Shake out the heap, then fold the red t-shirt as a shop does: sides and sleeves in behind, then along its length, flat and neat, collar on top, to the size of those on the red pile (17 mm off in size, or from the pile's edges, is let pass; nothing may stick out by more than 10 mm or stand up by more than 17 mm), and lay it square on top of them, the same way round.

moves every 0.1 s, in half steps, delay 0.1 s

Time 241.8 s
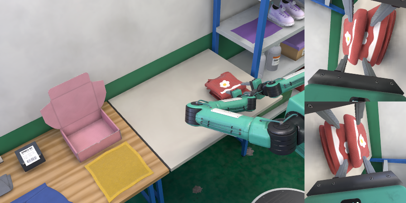C544 R605843622444550566474413542047e723797610 L581843607467549581526587457047e526781516

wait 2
R503498495 L503498495
R506498490 L506498490
R507498488 L507500488
R506498490 L506498490
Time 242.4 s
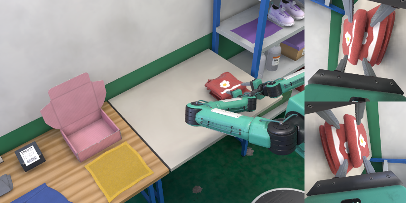C544 R605843621444550566474413542047e724797610 L581843607467549581526587457047e526781516

R504490493e500490504 L504490493
R502484497 L501484494500502500503
R501486498 L492484493502510501500
L485490489502518504500
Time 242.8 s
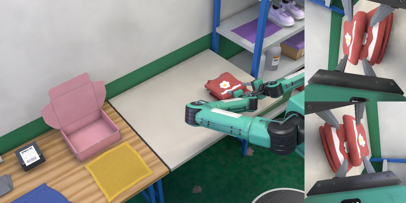C544 R606841619444550566474413542047e724796611 L582841605468549581526587457050e526781515

L480494486501520505500
L483496485501522505503
R501498498 L482494487501522505500
L482494487501522505500e475474467
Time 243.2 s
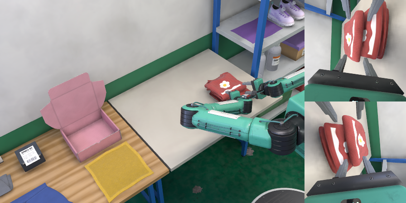C544 R606840619444550566474413542047e724796611 L579840603478548585516588455053e520777508

L482496487501522505500
L484496488504522505504
L485502494505522503500
L486506501504524500500
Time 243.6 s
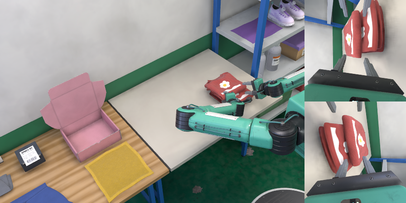C544 R606840619444550566474413542047e724796611 L575839600493545589504589455057e513773498

L485510503505526499500
L485510503505526499503
L486510504507526500500
L486508504507526500500
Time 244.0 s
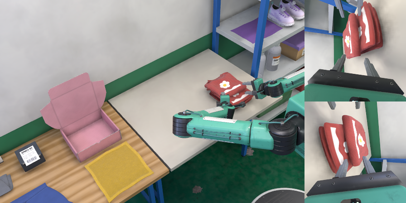C544 R606840619444550566474413542047e724796611 L571841601508542590497591458060e511774492

L486510501505524499500
L486508501504524500500
hold
L498500499502504501503
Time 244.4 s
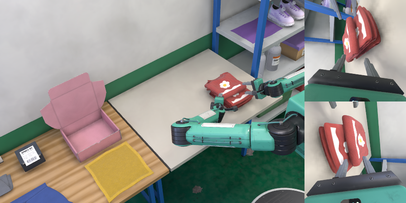C544 R606840619444550566473413542047e724796611 L568844602525538589490593463060e509779484

hold
hold
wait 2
L501498498
hold
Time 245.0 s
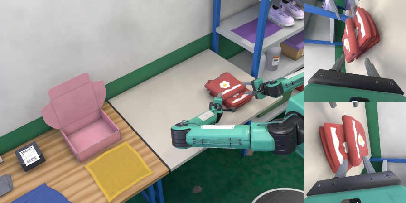C544 R606840619444550566474413542047e724796611 L568844602526537589489593464063e509780483

hold
R502498501
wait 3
L505500512500510500500
L506504525500520500500
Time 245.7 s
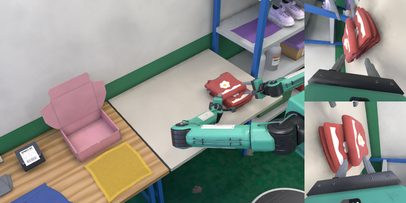C544 R606840620444550566474413542047e724796611 L568844602526537589489593464063e509780483

L507506532500524500500
L506506529500522500500
L508502521500514500500
L508498514500506500500
